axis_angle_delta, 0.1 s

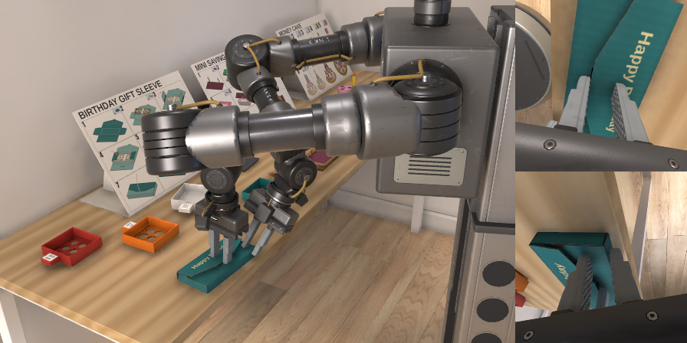R 394 48 28, 45 20 -87, -84 41 -34, 20. L 452 100 36, 8 -5 -100, 90 -43 10, 24. Base. Camera 147 1102 736, 19 -88 -43, -98 -19 -4

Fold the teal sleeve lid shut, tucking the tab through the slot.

right position: 0.0 0.0 -0.6; rotation: -0.05 1.00 -0.08 1.0; gripper: 2.0
left position: 0.0 0.1 -0.4; rotation: 0.47 0.88 0.00 3.4; gripper: 2.4
base: 0.0 0.0 0.0
